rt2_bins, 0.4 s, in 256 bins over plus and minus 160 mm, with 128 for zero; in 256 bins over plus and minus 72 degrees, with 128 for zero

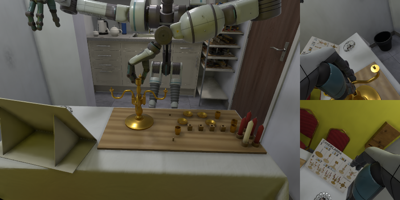R 604 -509 486, 0 0 -100, 100 0 0, 119, tips 21 -14 152, 30 130 154, 6 130 155. L 571 -92 229, 5 1 -100, -17 99 0, 3, tips 22 -46 153, 33 -69 155, 10 -69 154. Base. Camera 1419 96 565, -88 -14 -46, -16 99 1

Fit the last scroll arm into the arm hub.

0 128 128 128 128 128 128 0 128 128 128 128 128 128 128 128 128 128 128 120 128 128 128 255 128 128 128 128 128 128 128 128 128 128 128 128
